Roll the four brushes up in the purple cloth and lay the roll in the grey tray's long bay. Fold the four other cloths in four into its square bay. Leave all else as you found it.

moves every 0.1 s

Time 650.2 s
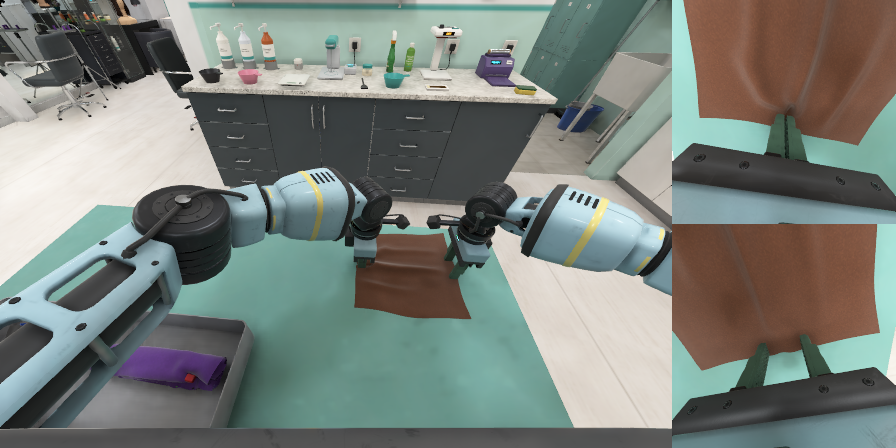C546 R575634337499600499508501600044e621562279 L516634341501600500493500400002e454558299 E500546

hold
hold
hold
R500504499499500500495
hold
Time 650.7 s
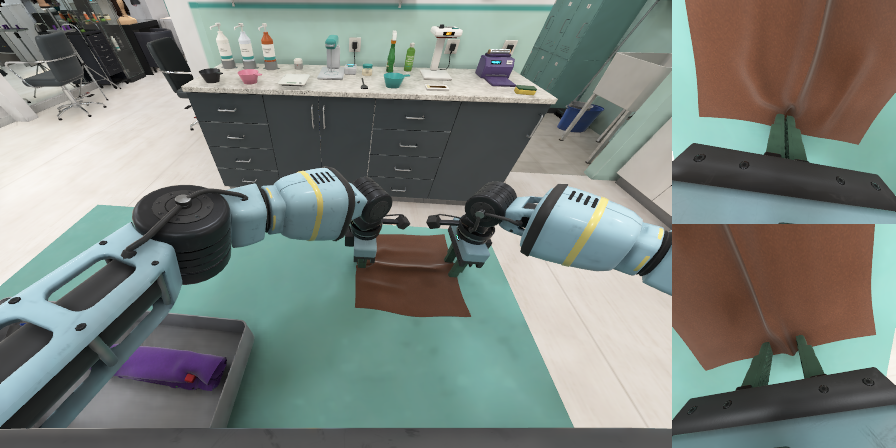C546 R575634337499600499508502600035e621562278 L516634341501600500493500400002e454558299 E500546

hold
hold
R500505499500500500495
hold
R500504499
hold
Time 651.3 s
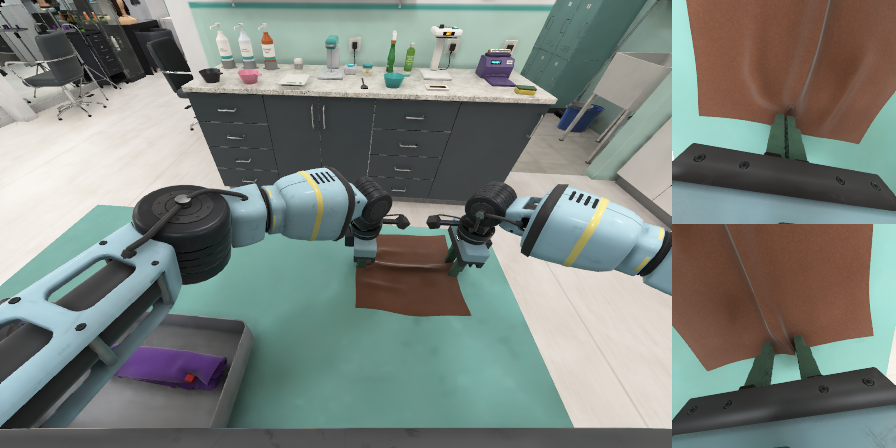C546 R575634337499600499508501600030e621562278 L516634341501600500493500400002e454558299 E500546

R500505500499500500496
hold
R500504499499500500497
hold
R500504499500499500497
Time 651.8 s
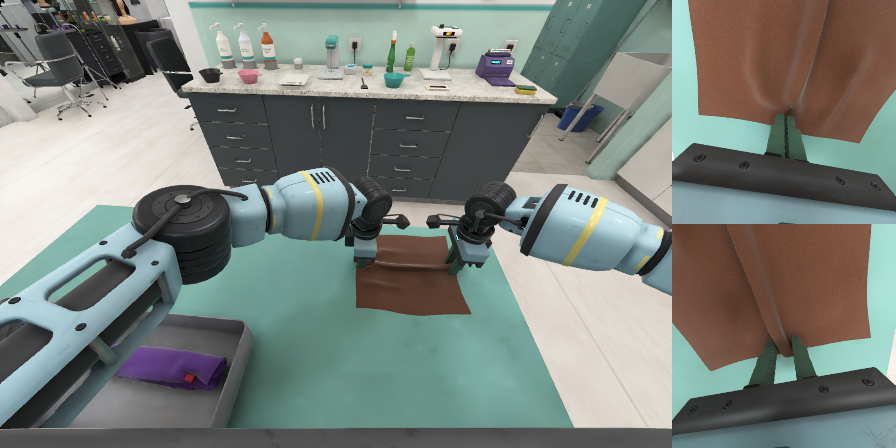C546 R575634337499600499508501600020e621562279 L516634341501600500493500400002e454558299 E500546

hold
R500504499499500500500
hold
R500505500499500500496
hold
